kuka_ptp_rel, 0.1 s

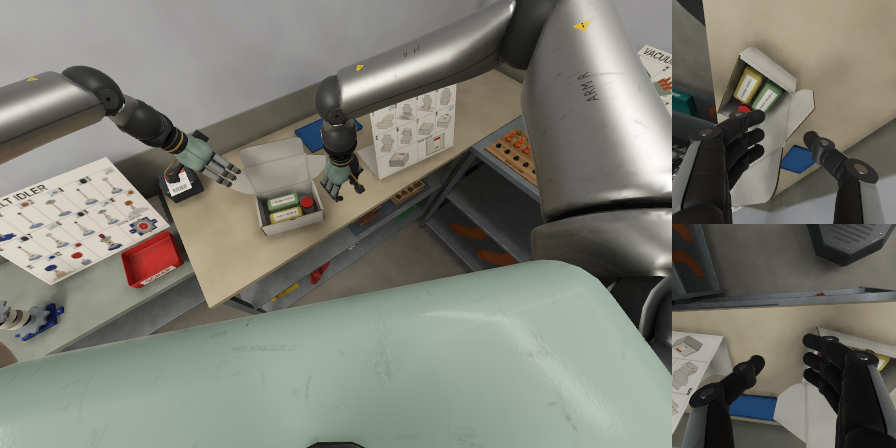R joints 105 18 -120 103 -67 -1 58, 530 -113 218, 14 -11 -98, -40 90 -16, 44, tips 0 -32 145, 23 30 147, 0 30 146, -23 30 147. L joints 94 47 -105 86 -58 14 -8, 625 231 247, 14 -36 -92, 78 62 -12, 45, tips 0 32 145, 23 -30 147, 0 -30 146, -23 -30 146. Torso joints 912. Base. Head -11 62. Camera 119 -9 770, 46 -9 -88, -18 -98 0

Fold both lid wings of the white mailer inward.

R: PTP_REL {A1 1.53, A2 0.10, A3 -0.39, A4 -1.35, A5 0.98, A6 2.64, A7 -7.86}
R: GRIP(43.5)
L: PTP_REL {A1 0.82, A2 -2.21, A3 -1.68, A4 -2.64, A5 -0.91, A6 1.44, A7 -5.60}
L: GRIP(45.0)
